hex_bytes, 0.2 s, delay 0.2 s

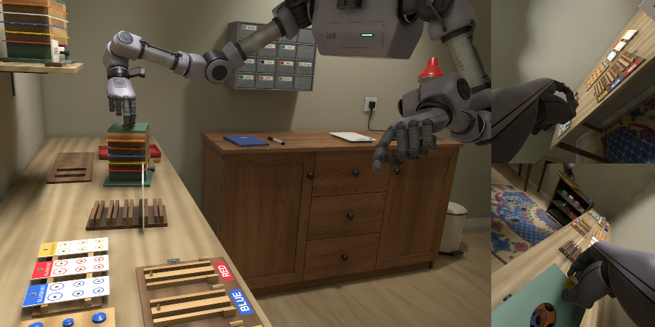R -348 202 1169, 0 100 0, 43 0 -90, 25, tips 17 26 125, 22 65 125, 5 67 125, -12 42 56, -28 39 51. L 287 177 642, -10 85 -51, 83 36 44, 0, tips 32 -78 94, 26 -110 121, 5 -40 64, -11 -38 59, -27 -36 54. Base. Camera 396, 1 26 97, 100 -5 0

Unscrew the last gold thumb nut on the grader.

7F37F680C819807A8EB35800800800800800800800800800800800800800800800800800800800800800FFF800800800800800800800800800800800800800800800800800800
